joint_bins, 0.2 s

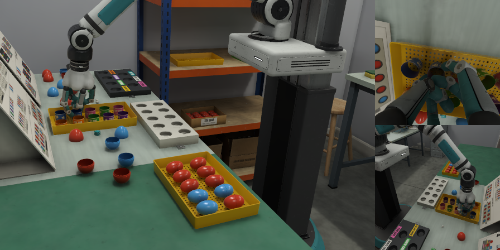R joints 2 59 73 -7 43 -135, 733 -45 33, 9 -8 -99, -74 66 -12, 20, tips 0 29 99, 23 -6 149, 5 -12 115, -6 -11 116, -23 -6 149. Torso joints 714. Camera 815 1249 527, -32 -86 -39, -94 33 5

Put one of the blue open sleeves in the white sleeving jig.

128 128 128 128 128 128 37 128 128 128 124 127 125 128 128 128 128 128 128 132 127 125 128
